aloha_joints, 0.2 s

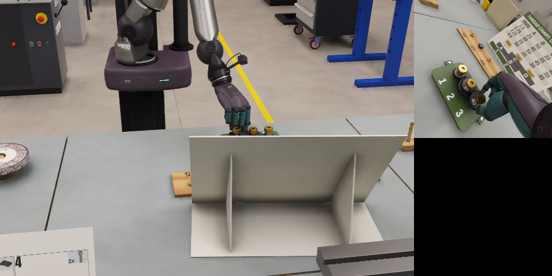R joints -69 33 -33 123 -44 -12 62, 404 293 62, 0 0 -100, 85 52 0, 16, tips 15 25 124, 16 66 125, 7 45 69, -10 42 62, -21 41 55. Torso joints 715. Base. Camera 1657 86 699, -88 8 -47, 9 100 0
[-1.205, 0.580, -0.570, 2.141, -0.774, -0.205, 1.077, 0.17, 0.015, 0.025, 0.124, 0.016, 0.066, 0.125, 0.007, 0.045, 0.069, -0.010, 0.042, 0.062, -0.021, 0.041, 0.055, 0.715, 0.000, 0.000, 0.000]

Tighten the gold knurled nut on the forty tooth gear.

[-1.204, 0.579, -0.570, 2.141, -0.775, -0.203, 1.078, 0.12, 0.001, 0.029, 0.124, 0.028, 0.062, 0.125, 0.007, 0.045, 0.069, -0.010, 0.042, 0.061, -0.021, 0.041, 0.056, 0.715, 0.000, 0.000, 0.000]
